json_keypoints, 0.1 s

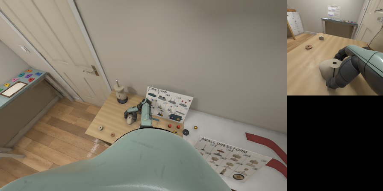R 462 225 24, -46 8 -88, 17 99 0, 74, tips 20 9 149, 31 102 150, 9 102 150, -13 48 80. Base. Head 12 54. Camera 101 15 983, 57 12 -81, 20 -98 0
{"arm": {"points": [517.9, 215.5, 130.1, 454.5, 178.8, 24.0, 470.4, 271.4, 24.2], "thumb": [19.8, 8.7, 149.0], "index": [30.7, 101.8, 150.1], "middle": [8.5, 101.7, 149.7], "ring": [-13.4, 48.4, 79.6]}, "base": [0.0, 0.0, 0.000], "head": [0.201, 0.948]}

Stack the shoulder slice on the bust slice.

{"arm": {"points": [517.9, 215.6, 130.0, 455.3, 183.8, 24.0, 469.5, 266.4, 24.0], "thumb": [19.9, 13.3, 148.8], "index": [30.7, 98.1, 150.1], "middle": [7.6, 100.7, 149.8], "ring": [-13.4, 48.4, 79.7]}, "base": [0.1, 0.0, 0.000], "head": [0.202, 0.948]}
